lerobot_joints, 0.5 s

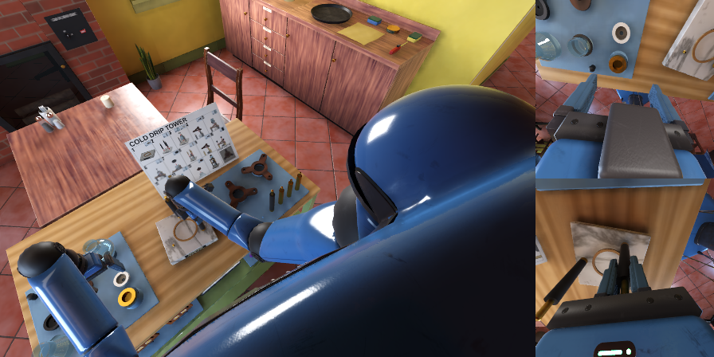R joints -17 20 73 0 -93 -84, 537 -72 144, 0 0 -100, -98 -20 0, 21. L joints 4 12 99 0 -111 -4, 502 245 222, 0 0 -100, 0 -100 0, 94. Torso joints 831. Base. Head -40 56. Camera 85 -45 964, 42 -36 -83, -64 -77 0
{"right_j1.pos": -17.3, "right_j2.pos": 20.0, "right_j3.pos": 73.2, "right_j4.pos": 0.2, "right_j5.pos": -93.1, "right_j6.pos": -84.4, "right_grip.pos": 23, "left_j1.pos": 4.0, "left_j2.pos": 12.0, "left_j3.pos": 98.7, "left_j4.pos": 0.1, "left_j5.pos": -110.6, "left_j6.pos": -3.9, "left_grip.pos": 100, "t1.pos": 830.7, "forward.pos": 0.0, "left.pos": 0.0, "turn_left.pos": 0.0, "pan.pos": -39.9, "tilt.pos": 56.4}

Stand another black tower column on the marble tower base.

{"right_j1.pos": -17.3, "right_j2.pos": 19.9, "right_j3.pos": 72.8, "right_j4.pos": 0.3, "right_j5.pos": -92.6, "right_j6.pos": -84.4, "right_grip.pos": 0, "left_j1.pos": 3.9, "left_j2.pos": 12.0, "left_j3.pos": 98.8, "left_j4.pos": 0.1, "left_j5.pos": -110.6, "left_j6.pos": -3.9, "left_grip.pos": 100, "t1.pos": 830.7, "forward.pos": -0.1, "left.pos": 0.2, "turn_left.pos": 0.0, "pan.pos": -39.9, "tilt.pos": 56.4}
